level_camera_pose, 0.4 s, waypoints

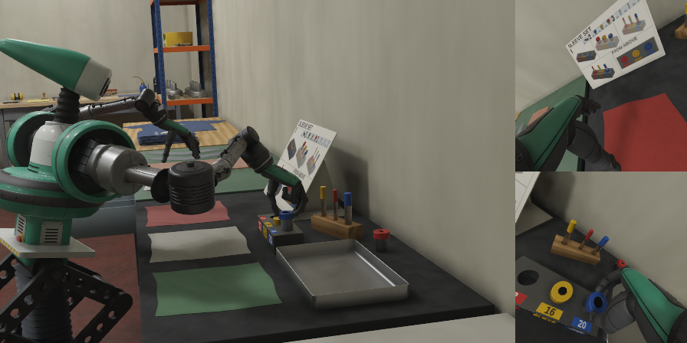R 57 423 1627, 0 100 0, 100 0 9, 33, tips 16 22 124, 24 70 125, 6 70 125, -10 42 56, -22 41 51. L -269 340 2075, -1 100 0, -87 -1 -50, 96, tips 15 12 123, 21 -106 124, 4 -106 125, -13 -107 122, -28 -104 102. Base. Camera 526, -1 19 98, 100 5 0
R514606657500600500600500509033t500500500i500500500m500500500r500500500l500500500 L433585769499600500413499450096t500500500i500500500m500500500r500500500l500500500 B500500500

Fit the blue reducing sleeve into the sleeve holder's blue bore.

R514607657499600500600501509018t503531490i498483496m500485494r500499500l501499501
